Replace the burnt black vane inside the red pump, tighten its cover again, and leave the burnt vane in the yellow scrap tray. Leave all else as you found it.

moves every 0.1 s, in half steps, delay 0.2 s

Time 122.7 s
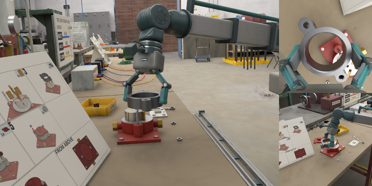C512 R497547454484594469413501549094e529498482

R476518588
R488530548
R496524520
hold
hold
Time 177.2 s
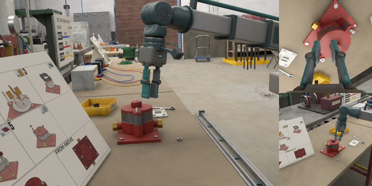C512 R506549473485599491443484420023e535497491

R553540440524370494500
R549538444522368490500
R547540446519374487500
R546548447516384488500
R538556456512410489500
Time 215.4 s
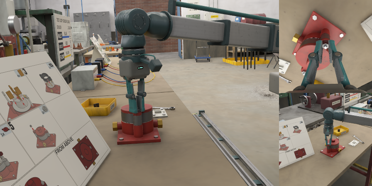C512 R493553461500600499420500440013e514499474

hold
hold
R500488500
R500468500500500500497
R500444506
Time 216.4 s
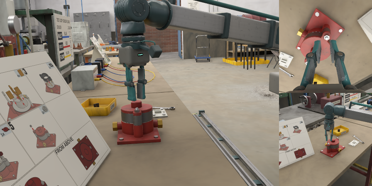C512 R494543464499600499422498438020e517490480

R532526648490472536500
R532528648491472537500
R534530649496474529500
R534532649501478517500
R537534649508478499500
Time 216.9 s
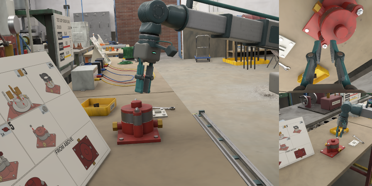C512 R500546492477597490437477426020e536496511

R537536649513476485500
R538536651518474473500
R538538651521472467500
R538542645519474466500
R536548635515476471500
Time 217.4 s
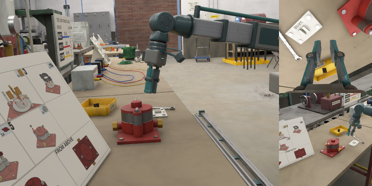C512 R506552519481598491448482416020e541501531

R527554606511482478500
R517558568
R508548533
R504532514
hold
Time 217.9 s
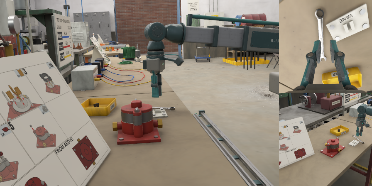C512 R513563544500600499460499408020e537510549

hold
hold
hold
R503510500500504500500
R506522500500508500500
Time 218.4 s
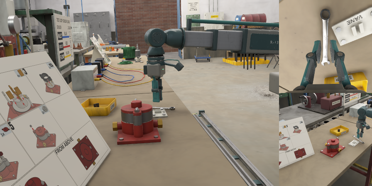C512 R513566545500600500460500408020e537511550

R508530499
R506532500
R503530500
R500528500
R500520500
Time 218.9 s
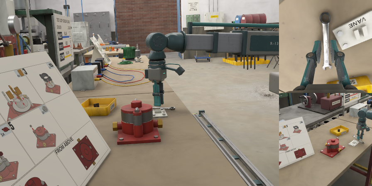C512 R514571545500600500457500410020e538515549

hold
hold
hold
R500500500500500500480
hold
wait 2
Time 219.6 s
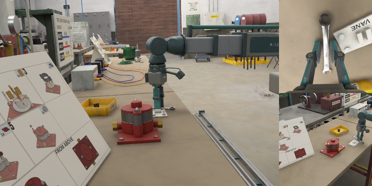C512 R514573545500600500457500410020e539518549

hold
hold
R500496500
R498476499
R495452496500496500500
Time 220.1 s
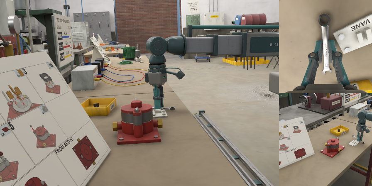C512 R514573545500600500457500410013e539518549

R482436484500476503500
R467432474501450508500
R457442465501422514500
R452454461501404517500
R451462459503394518500
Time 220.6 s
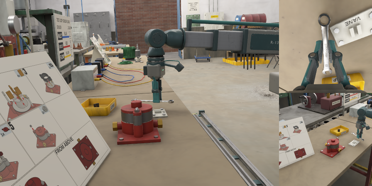C512 R511564542498600500472499404013e536508547

R449466458506390521500
R448468460508390521500
R445466457510390522500
R437464450514390518500
R432462444518390510500
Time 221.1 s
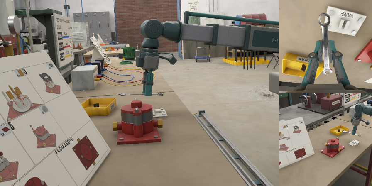C512 R501556534486599497543503410013e532503541

R434464445520390502500
R440468450519390493500
R448470457518390489500
R451474459518390486500
R453474459515390486500
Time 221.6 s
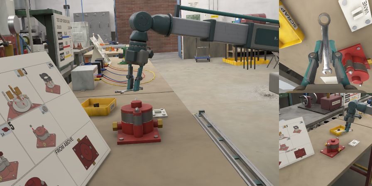C512 R488549524485599497593512465013e519496532

R452478461512392484500
R452494461508402485500
R455514463506418487500
R468536472504446493500
R483544486
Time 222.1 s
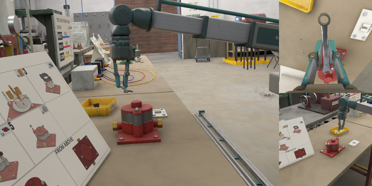C512 R479545516497600499593503537013e502493523

R494536495
hold
hold
hold
hold
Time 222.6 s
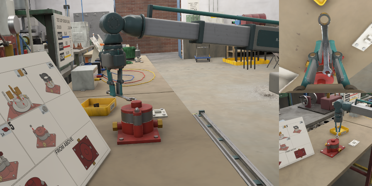C512 R475552514500600500585500552013e499499521

R501500498
R505502497498500499500
R510504495
R512504492
R512502489
R512500489
R513500488
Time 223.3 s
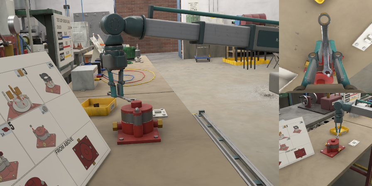C512 R477553513500600500585500552013e501499520

R512498489501500498500
R509498492
hold
hold
hold
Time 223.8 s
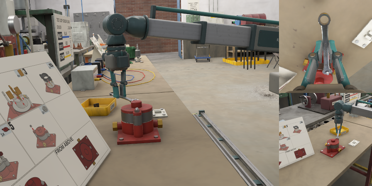C512 R479553510501600500585500552013e502499518

hold
R506500502500506500500
R510500506500512500500
R518500510500524500500
R526500512500532500500
R533500513500540500500
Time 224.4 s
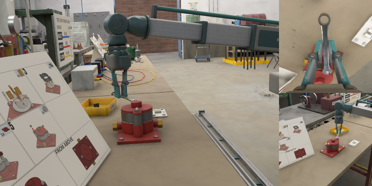C512 R480553511500600500588500548013e503499518

R541498514500546500500
R545498513501548498500
R546498511501550498500
R547498507501550498500
R550498504500550497500
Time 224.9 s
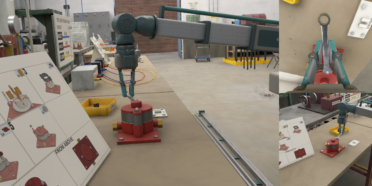C512 R487553514500600500598500518013e511499521

R551498499500550497500
R551498497500550497500
R552498492500550497500
R550498488500550497500
R551498484500550497500
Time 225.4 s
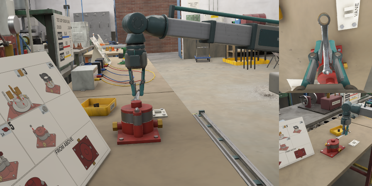C512 R496552514499600500598501482013e520499522

R551498481500550497500
R549500477500550497500
R548500473500550497500
R546500469497550497500
R544500464497550497500
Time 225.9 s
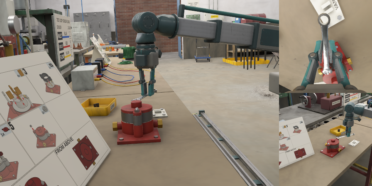C512 R504552511499600501586501449013e528499519

R541500462497550497500
R540498458497550497500
R537498455497550497500
R534498452497550497500
R531498450497550497500
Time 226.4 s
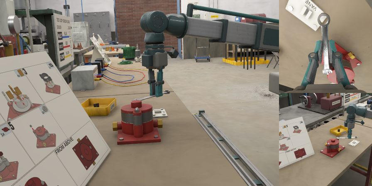C512 R511552506499600501563502422013e534500514

R526498446497550497500
R523500443496550499500
R520500441496550499500
R514500438496550499500
R510500437496550499500
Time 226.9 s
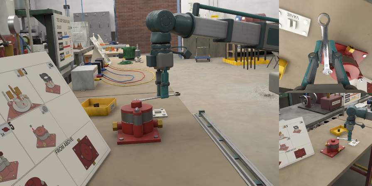C512 R515552498500600502532502405013e537500507

R506500436493550499500
R501500435493550499500
R497500434494550500500
R493500432494550500500
R487500433494550500500
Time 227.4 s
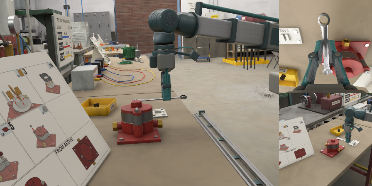C512 R517552490501600503497503400013e538500500

R481500433493550502500
R476500434493550502500
R472500435493550502500
R469500441495544503500
R470500447493536505500
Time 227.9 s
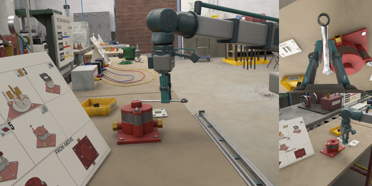C512 R515552481502600503463504407013e535500492

R473500458493524505500
hold
hold
hold
hold
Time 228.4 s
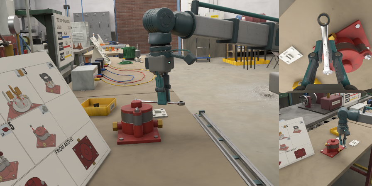C512 R513552478503600503448504415013e533500488

hold
R481500473493504505500
R478500470493508505500
R475500468493512505500
R474500466495512506500
R472500468495512506500
R472500468495512506500
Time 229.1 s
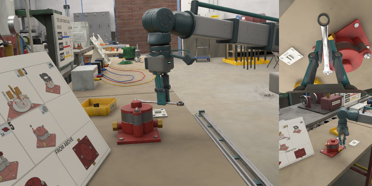C512 R513552477503600503444504418013e532500487

R472500468495514506500
R470500468495514506500
R470500468495514506500
R468500470495514506500
R468500470493514508500
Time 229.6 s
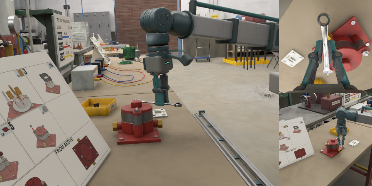C512 R511552475503600503436504423013e530500486

R498504499500498500500
hold
hold
hold
hold
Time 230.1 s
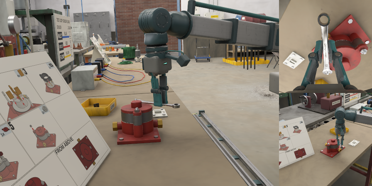C512 R511553474503600503433504426013e530499485

hold
R502498504497492503500
R505496507495488506500
R505496507493488508500
R505496504
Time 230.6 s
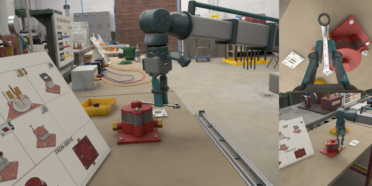C512 R511553474503600502436503423013e531500487

R507498498
R514498493
R522498490
R525498490
R518498492
